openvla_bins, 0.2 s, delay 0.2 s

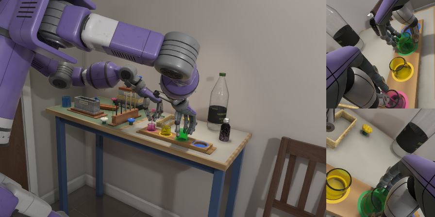R 78 96 1041, -7 96 27, 60 -18 78, 43, tips 15 18 124, 21 76 126, 3 75 125, -12 69 122. L -45 42 1111, -2 97 25, -100 0 -9, 4, tips 15 -35 124, 21 -53 126, 4 -56 125, -12 -50 122. Base. Camera 418, 7 -96 -27

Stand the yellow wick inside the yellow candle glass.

129 108 122 128 128 128 146 128 128 128 128 128 128 129 128 128 128 130 128 129 114 124 129 128 129 43 128 127 128 128 128 128 128 128 128 128 126 128 128 128 128
